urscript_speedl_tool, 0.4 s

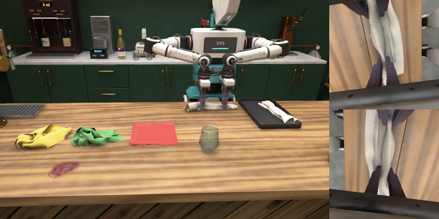R 209 528 1235, 0 100 0, 3 0 -100, 21. L 335 525 1243, 0 100 0, -4 0 100, 10. Base. Camera 1463, 0 40 91, 100 -1 0

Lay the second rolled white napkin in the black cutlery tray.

speedl(in_tool([0.002, 0.001, -0.001, 0.00, -0.01, -0.01]), a=5) # right
rq_move(225) # right
speedl(in_tool([-0.001, 0.000, 0.000, 0.00, 0.00, 0.00]), a=5) # left
rq_move(238) # left
set_base([0.000, 0.000, 0.000])
